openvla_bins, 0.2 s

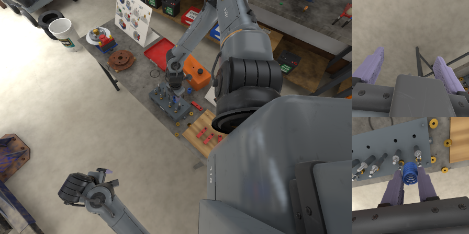R -1 -118 912, 1 38 92, 69 67 -28, 28. L -301 290 656, 0 38 93, 9 -92 37, 94. Base. Head -85 68. Camera 1018, 0 -38 -93

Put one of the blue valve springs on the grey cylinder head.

106 129 143 129 127 123 0 128 128 128 128 128 128 255 128 128 128 128 128
